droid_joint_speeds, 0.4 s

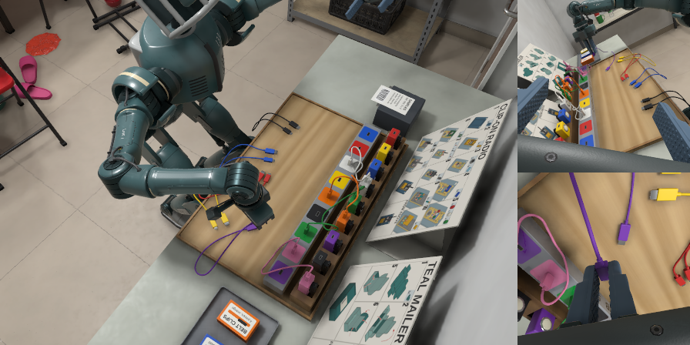R joints 116 54 -98 75 -72 101 133, 513 -353 129, 6 15 -99, -94 34 0, 12. L joints 110 58 -86 61 -11 96 -105, 477 287 304, -7 -98 -19, -77 18 -61, 110. Torso joints 204. Base. Camera 774 -768 1081, -29 47 -84, 85 52 0

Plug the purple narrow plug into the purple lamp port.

[0.13, -0.59, -0.21, -0.45, -0.37, 0.26, -1.13, 1.00, 0.00, 0.00, 0.00, 0.00, 0.00, 0.00, 0.00, 0.00, -0.001, 0.000, 0.000, 0.000]
